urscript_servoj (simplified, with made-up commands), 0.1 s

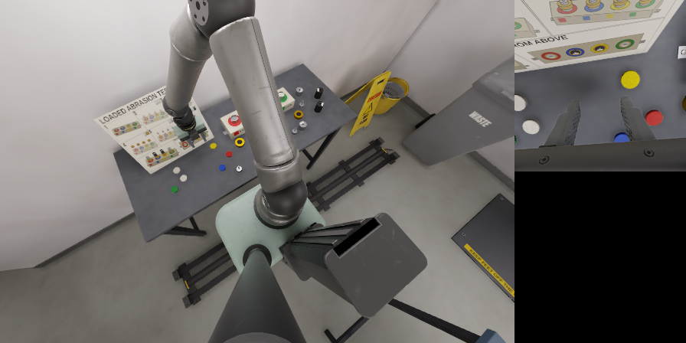R joints 7 36 29 119 -32 33 45, 463 126 96, 0 0 -100, 0 -100 0, 47. Torso joints 534. Base. Camera -20 120 755, 31 -20 -93, -53 -85 0
servoj([0.1258, 0.6348, 0.5030, 2.0749, -0.5641, 0.5697, 0.7805])
rq_move(146)
set_torso([0.534])
set_base([0.000, 0.000, 0.0000])

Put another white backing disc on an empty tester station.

servoj([-0.0107, 0.6640, 0.4810, 2.0409, -0.5586, 0.5681, 0.8847])
